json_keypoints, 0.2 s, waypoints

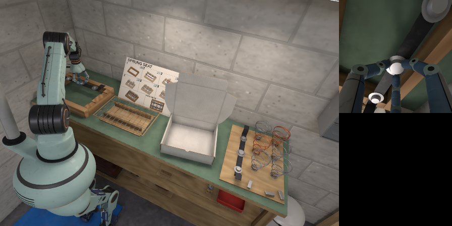R 488 388 875, -1 -1 -100, 100 -1 -1, 30, tips 0 -21 147, 20 11 145, -21 14 147. Base. Camera -363 -638 1715, 69 27 -67, 42 -90 7
{"arm": {"points": [489.2, 389.1, 995.0, 463.3, 388.3, 875.2, 513.1, 387.5, 874.8], "thumb": [0.0, -21.4, 146.7], "index": [19.8, 10.7, 144.7], "middle": [-20.9, 13.6, 146.7]}, "base": [0.0, 0.0, 0.000]}

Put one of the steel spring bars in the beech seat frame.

{"arm": {"points": [492.4, 391.3, 988.0, 474.8, 391.0, 868.0, 510.1, 390.5, 868.0], "thumb": [0.0, -4.6, 139.0], "index": [2.6, 1.5, 136.1], "middle": [-0.3, 0.3, 135.2]}}
